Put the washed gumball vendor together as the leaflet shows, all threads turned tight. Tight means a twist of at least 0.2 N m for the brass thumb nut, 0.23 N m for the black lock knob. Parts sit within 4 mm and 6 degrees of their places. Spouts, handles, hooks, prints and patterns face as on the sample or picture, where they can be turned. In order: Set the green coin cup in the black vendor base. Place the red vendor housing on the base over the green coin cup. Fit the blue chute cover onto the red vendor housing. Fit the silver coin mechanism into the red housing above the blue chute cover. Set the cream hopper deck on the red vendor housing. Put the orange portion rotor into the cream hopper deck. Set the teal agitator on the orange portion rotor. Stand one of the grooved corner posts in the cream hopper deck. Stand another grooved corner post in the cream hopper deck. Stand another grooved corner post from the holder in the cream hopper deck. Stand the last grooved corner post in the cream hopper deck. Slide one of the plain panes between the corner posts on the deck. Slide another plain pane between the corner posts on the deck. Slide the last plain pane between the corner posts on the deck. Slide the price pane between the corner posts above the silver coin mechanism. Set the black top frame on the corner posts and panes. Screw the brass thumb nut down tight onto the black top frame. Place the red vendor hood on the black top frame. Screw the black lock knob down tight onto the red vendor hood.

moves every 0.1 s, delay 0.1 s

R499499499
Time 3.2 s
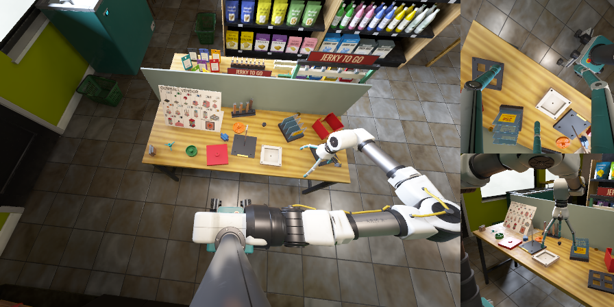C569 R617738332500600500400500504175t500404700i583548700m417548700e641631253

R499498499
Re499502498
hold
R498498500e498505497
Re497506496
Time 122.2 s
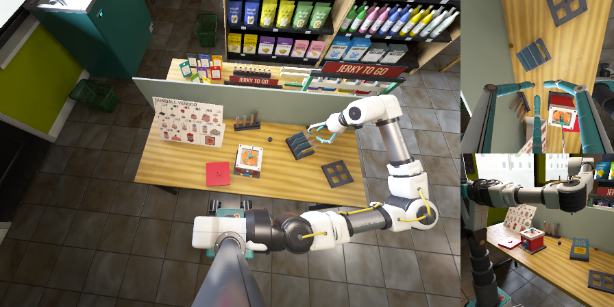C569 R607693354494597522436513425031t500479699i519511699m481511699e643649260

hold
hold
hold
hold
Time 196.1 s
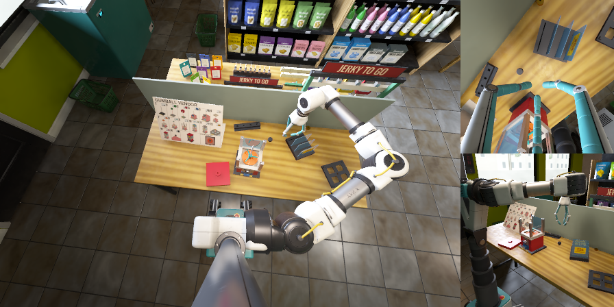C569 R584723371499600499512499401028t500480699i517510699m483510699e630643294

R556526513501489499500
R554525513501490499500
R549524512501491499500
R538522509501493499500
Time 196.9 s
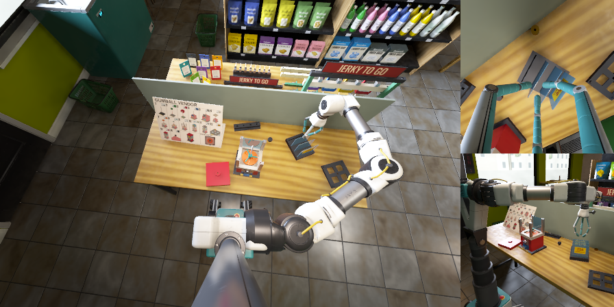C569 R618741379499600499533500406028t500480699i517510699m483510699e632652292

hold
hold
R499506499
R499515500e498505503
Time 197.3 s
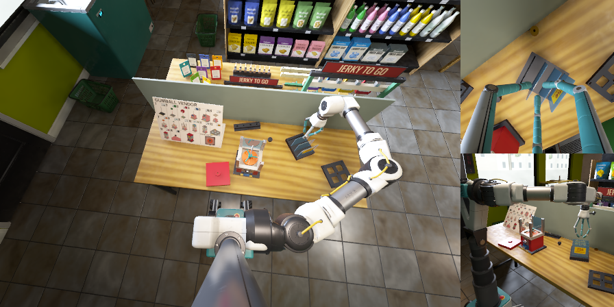C569 R619743379500600500534500406028t500480699i517510699m483510699e632652292

R499523500e496507507
R499525499
R499522499
R499518498
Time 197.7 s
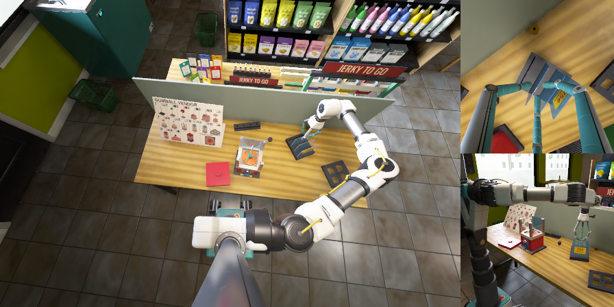C569 R619749379500600500534500406028t500480699i517510699m483510699e631654293

R499511499
hold
hold
hold
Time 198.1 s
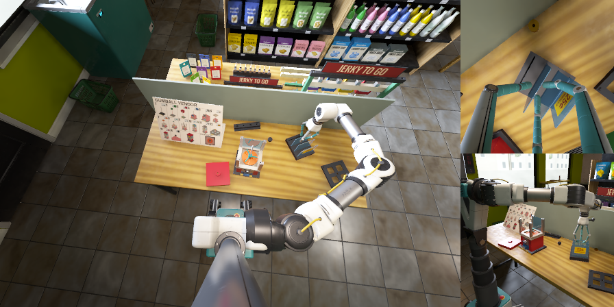C569 R619756379500600500534500406028t500480699i517510699m483510699e630656294

Rt500501500i498499500m501499500
R499499499t500504500i496497500m503498500
hold
Rt500503500i496497500m503498500
R499498499500499500500t500504500i496498500m503498500
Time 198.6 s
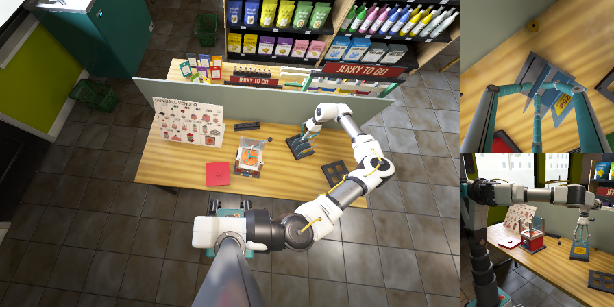C569 R619756380500600500534500406023t500482699i515508699m484509699e630656294

Ri496498500m503498500
Rt500504500i496498500m503498500
Rt500503500i496498500m503498500
Rt500503501i496498500m503498501
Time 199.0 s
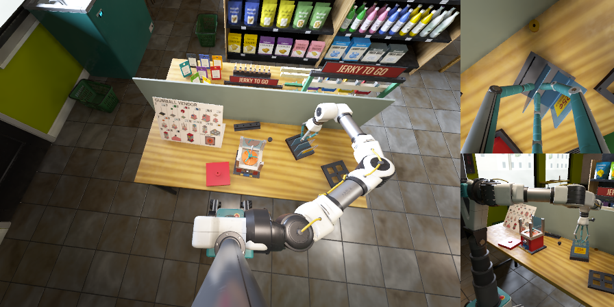C569 R619756380500600500535500406012t500487699i510505699m488507699e630656294

Rt500503501i496498500m503498501
Rt500504500i496497500m504498500
Rt500501500i496497500m505497500
Rm505497499
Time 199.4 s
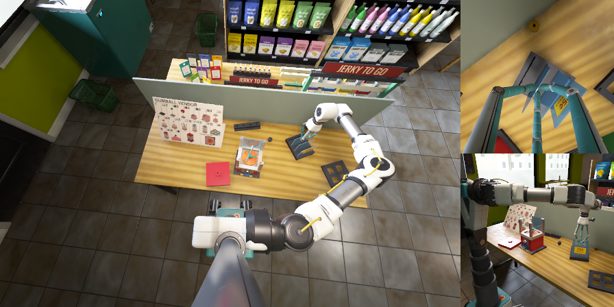C569 R619756380500600500535500406005t500490700i506504700m492505700e630656294

Rt500503499i497498498m502499499
Rt500514495i485492493m513492493
Rt500523490i473485485m525485486
R498497499t500528487i466480480m533481481
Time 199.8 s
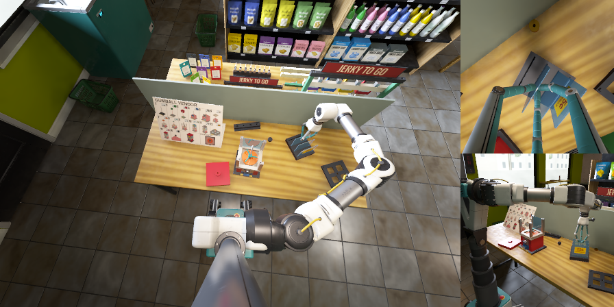C569 R619756380500600500535500406002t500490700i505503700m494504700e630656294

R498488499i467479480
R497476498500501500500
R493459496501505500500i467479480
R487446492500511500500
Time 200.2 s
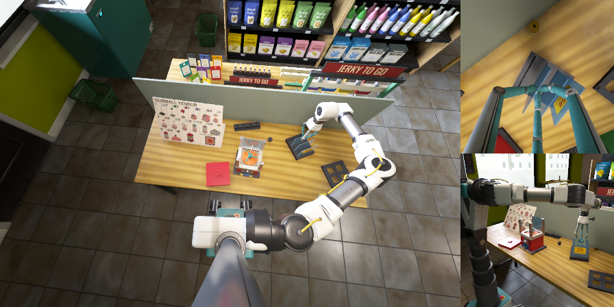C569 R619753379500600500535500406000t500494698i503503699m496503699e631655294

R478437487500518500500
R470435482500524500500
R462438479500529500500e504479488
R456444476499534500500e502480492
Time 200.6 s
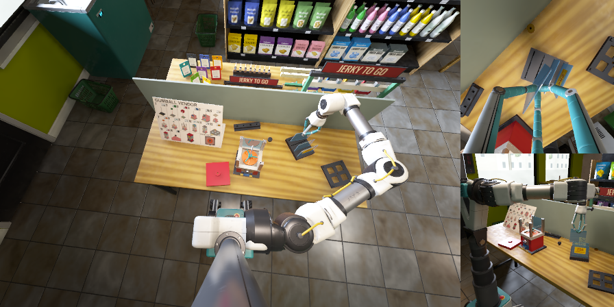C569 R614735377500600501520501402000t500494698i503503699m496503699e633648289

R451451473499539500500e500483496
R448459471499542500500e500488497
R447462470499543500500e498487500
R446464470499544501500e497487502
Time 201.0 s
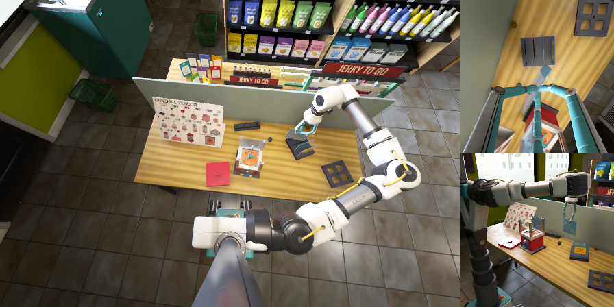C569 R596714367501600501471501404000t500494698i503503699m496503699e634641286

R445464470499544501500e494485506
R445464471500544501500e493484507
R445464470500544500500e491481509
R446464470500544500500e489480511
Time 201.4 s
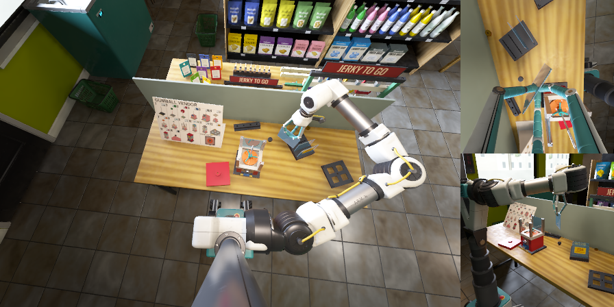C569 R577701357500600501425501433000t500494698i503503699m496503699e632635288

R446465470499544501500e486478513
R447468471499544501500e484477514
R450477473499541501500e484479514
R456488476500536500500
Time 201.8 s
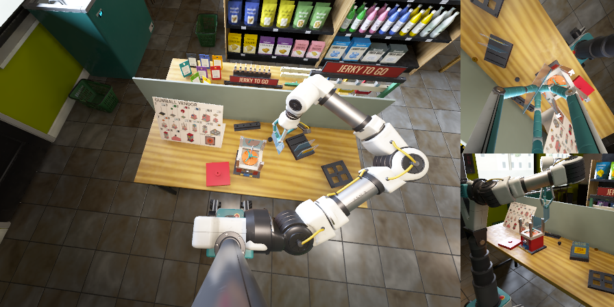C569 R560690348501600501403501475000t500494698i503503699m496503699e627626293

R468500482500525501500
R481507489500515501500
R492507495499507501500
R497504498
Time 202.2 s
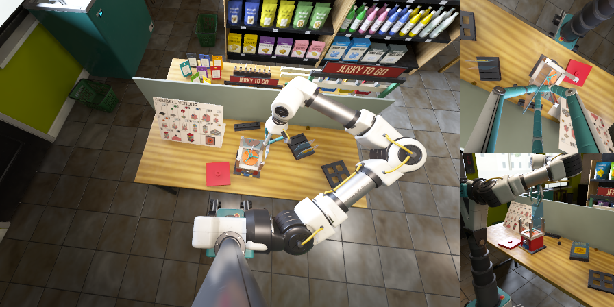C569 R546688340501600501401500517000t500494698i503503699m496503699e623622298

hold
hold
hold
R500500499499499502500
R501501500498499504500
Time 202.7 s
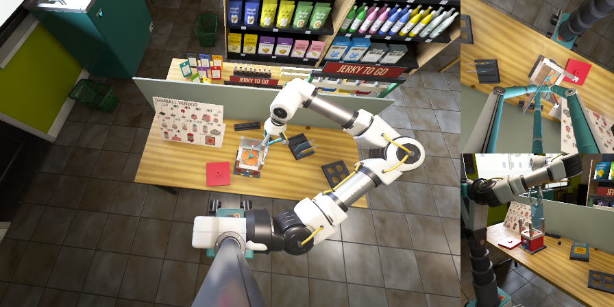C569 R545689340500600500402500519000t500494698i503503699m496503699e622622298

R501504500498499503500
R500507500
R498508499
R497507499
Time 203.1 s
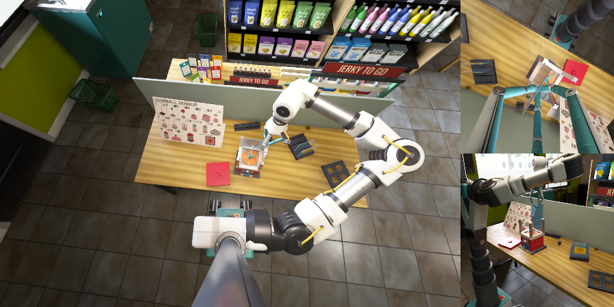C569 R545690340497600498402497518000t500494698i503503699m496503699e624624298

R498506498
R499505499500500500500
R499504499
hold
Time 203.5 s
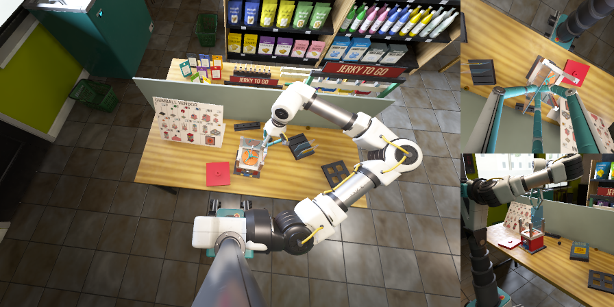C569 R545693340497600497402497518000t500494698i503503699m496503699e624626298

hold
hold
R498505497501500500500
R498513496502500499500
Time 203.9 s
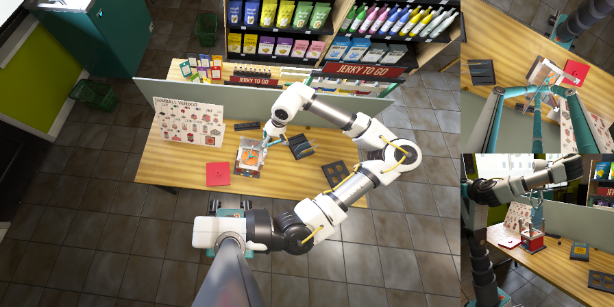C569 R545694340497600497402497518000t500494698i503503699m496503699e624626298

R498520497502500499500
R499524498
R499526499
R499526499e505509498
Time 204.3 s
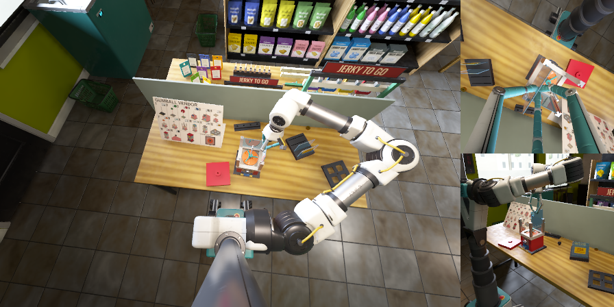C569 R545702340498600499402498518000t500494698i503503699m496503699e624628299

R499526499
R499526499
R498525499
R499523499
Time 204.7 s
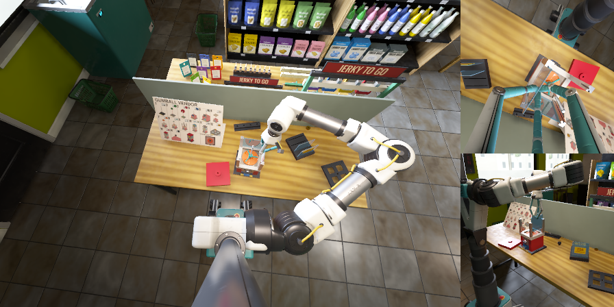C569 R545712339498600499402498518000t500494698i503503699m496503699e625631299

R499519499
R499515498
R498511498
R499509499
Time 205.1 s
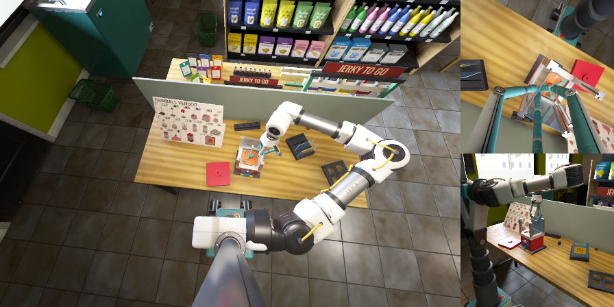C569 R545719339497600499402498518000t500494698i503503699m496503699e625634300

R499506499
hold
hold
Rt500519492i475484486m524485487
Rt500507497i491494496m508495496
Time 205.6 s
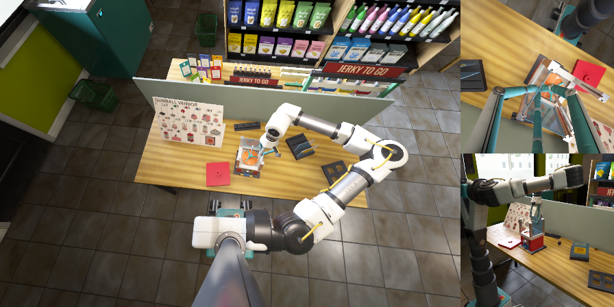C569 R545721339497600499402498518000t500493698i504504699m495504699e625635301

Rt500499500i501500500m499500500
Rt500499500i501501500m499501500
Rt500499500i501501500m499501500
Rt500499500i502501500m498501500
Rt500494500i506502500m495502500
Rt500486500i512505499m490505500
Rt500489501i511505500
